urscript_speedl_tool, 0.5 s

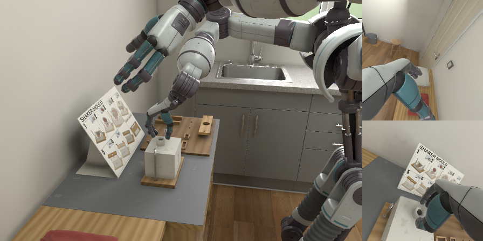R -78 603 1209, 6 100 4, -89 4 45, 44, tips 22 26 153, 30 89 154, 6 91 155. L -116 181 717, -76 63 20, 0 -30 96, 119, tips 21 14 152, 30 -130 154, 6 -130 154. Base. Camera 787, 0 41 91, 100 -1 0

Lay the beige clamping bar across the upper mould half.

speedl(in_tool([-0.212, -0.008, -0.012, -0.02, 0.03, -0.14]), a=5) # right
rq_move(86) # right
set_thumb([0.000, -0.026, 0.000]) # right
set_index([0.000, 0.026, 0.000]) # right
set_middle([-0.001, 0.025, 0.000]) # right
speedl(in_tool([0.000, 0.000, 0.000, 0.00, 0.00, 0.00]), a=5) # left
rq_move(0) # left
set_thumb([0.000, 0.000, 0.000]) # left
set_index([0.000, 0.000, 0.000]) # left
set_middle([0.000, 0.000, 0.000]) # left
set_base([0.000, 0.000, 0.000])
